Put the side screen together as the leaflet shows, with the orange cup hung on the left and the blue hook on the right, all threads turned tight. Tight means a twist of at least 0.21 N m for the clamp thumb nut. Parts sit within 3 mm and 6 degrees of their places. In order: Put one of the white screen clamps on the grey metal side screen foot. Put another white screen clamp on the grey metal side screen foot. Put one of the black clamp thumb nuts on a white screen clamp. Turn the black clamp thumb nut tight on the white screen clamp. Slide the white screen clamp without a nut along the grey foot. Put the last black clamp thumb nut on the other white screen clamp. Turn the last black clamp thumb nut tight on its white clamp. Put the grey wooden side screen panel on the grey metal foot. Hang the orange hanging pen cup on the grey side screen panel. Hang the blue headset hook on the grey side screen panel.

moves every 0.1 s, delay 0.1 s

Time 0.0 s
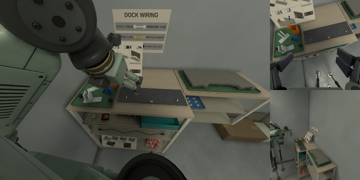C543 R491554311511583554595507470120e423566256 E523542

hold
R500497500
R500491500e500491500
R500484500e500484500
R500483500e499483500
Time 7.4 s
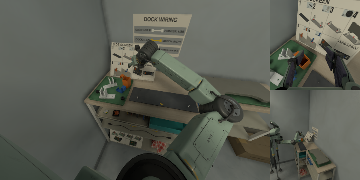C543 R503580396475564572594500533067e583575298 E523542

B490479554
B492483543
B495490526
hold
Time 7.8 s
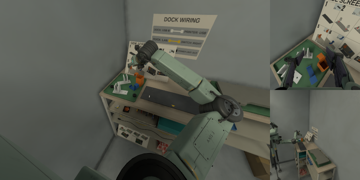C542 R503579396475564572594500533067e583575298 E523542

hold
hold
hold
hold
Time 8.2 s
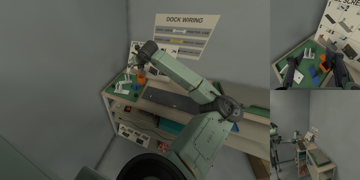C542 R503579396475564572594500533067e583575298 E523542

hold
R493507503500501500492
R485514506500502500500
R478521509500503500500
R476524511499504500500
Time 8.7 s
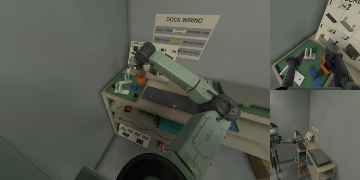C543 R499583398476564573595500532060e580576302 E523542

R476523511499504500500
R479520509500503500500
R485514505500502500500
R491509503
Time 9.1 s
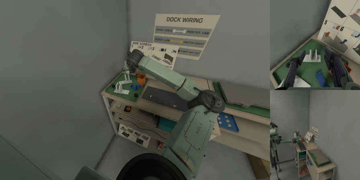C543 R490593402480565573596500527059e574578308 E523542

R496504502500501500500
hold
hold
hold
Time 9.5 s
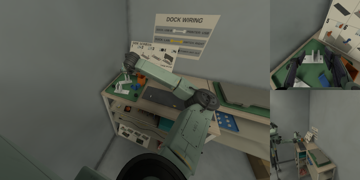C542 R488594403480565573597500526059e573578309 E523542

hold
R500511503
R500522507
R499532511
R498533513
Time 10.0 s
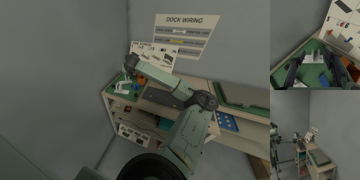C543 R488600405480565573597500526059e573582310 E523542

R498530512
R498524510
R498518507
R498512505
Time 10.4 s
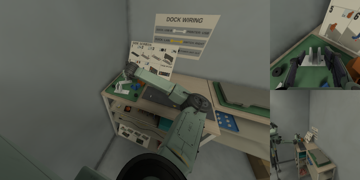C542 R488612410480565573597500526059e571588312 E523542

R499505502
hold
R500500500
R500500500500500500460
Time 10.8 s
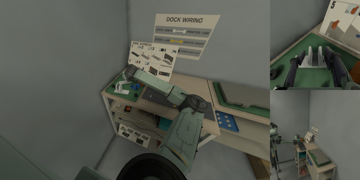C542 R487614411480565573597500526059e570589312 E523542

hold
R500500500
hold
hold
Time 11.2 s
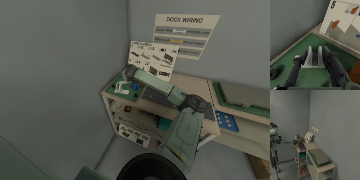C542 R487614411480565573597500526038e570589312 E523542

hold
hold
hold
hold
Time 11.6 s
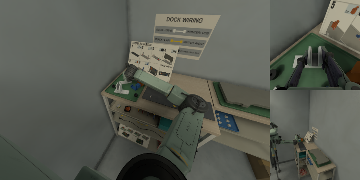C543 R487614411480565573597500526032e570589312 E523542

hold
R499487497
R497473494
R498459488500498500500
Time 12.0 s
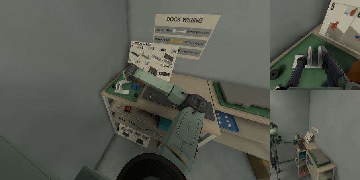C543 R486607409480565573597500526033e570586312 E523542

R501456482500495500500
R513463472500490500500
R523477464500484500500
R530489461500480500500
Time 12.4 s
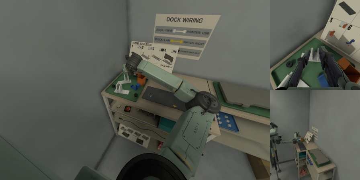C542 R491594399471565570592500538025e579581304 E523542

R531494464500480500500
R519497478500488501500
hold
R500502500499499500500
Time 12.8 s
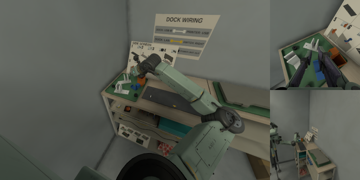C542 R499592389459565564584500554019e587585292 E523542

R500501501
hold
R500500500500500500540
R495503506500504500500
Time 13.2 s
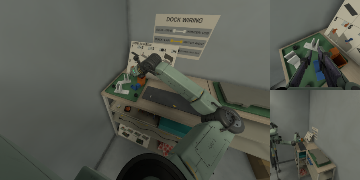C542 R499593389458565564584500555020e587585293 E523542

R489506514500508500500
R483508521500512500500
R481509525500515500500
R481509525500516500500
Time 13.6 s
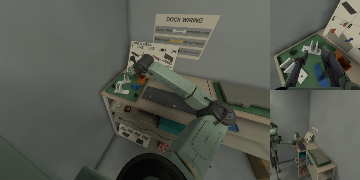C542 R493596397469565569591500541051e581582301 E523542

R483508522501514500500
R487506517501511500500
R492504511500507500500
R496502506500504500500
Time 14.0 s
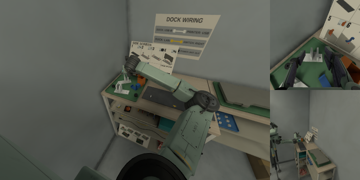C543 R488598404480565573597500526059e573580310 E523542

hold
R500500500
hold
hold
hold
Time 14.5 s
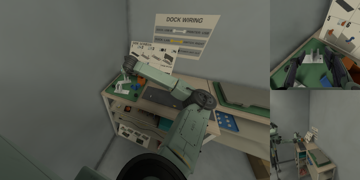C542 R487598405481565574597500524059e572580311 E523542

R499509504
R498518507
R497525510
R497526510500499500500
